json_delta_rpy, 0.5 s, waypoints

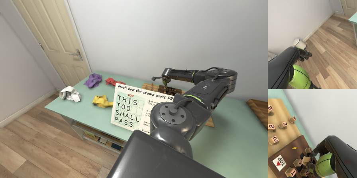R 128 -783 103, -30 -14 -94, 43 -91 0, 3, tips 15 34 124, 16 60 125, 7 45 63, -10 42 57, -22 42 51. L 525 267 375, 0 0 -100, -100 0 0, 96, tips 15 12 123, 21 -106 124, 4 -106 125, -13 -107 122, -28 -104 102. Base. Head -60 40. Camera 63 -76 615, 38 -66 -65, -87 -50 0

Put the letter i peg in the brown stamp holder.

{"right": {"position": {"x": -51.7, "y": 28.3, "z": -16.8}, "rotation": {"roll": 0.3, "pitch": 0.2, "yaw": -16.6}, "grip": 0.00, "thumb": {"thumb_x": 1.1, "thumb_y": 10.2, "thumb_z": -3.6}, "index": {"index_x": 1.7, "index_y": -10.6, "index_z": -3.3}, "middle": {"middle_x": 0.0, "middle_y": 0.1, "middle_z": -0.2}, "ring": {"ring_x": 0.0, "ring_y": 0.6, "ring_z": -0.6}, "little": {"little_x": 0.4, "little_y": -0.3, "little_z": 0.0}}, "left": {"position": {"x": -0.5, "y": 0.2, "z": -0.5}, "rotation": {"roll": 0.0, "pitch": 0.1, "yaw": 0.0}}, "base": {"forward": 0.1, "left": 0.0, "turn_left": 0.0}, "head": {"pan": 0.1, "tilt": -0.1}}
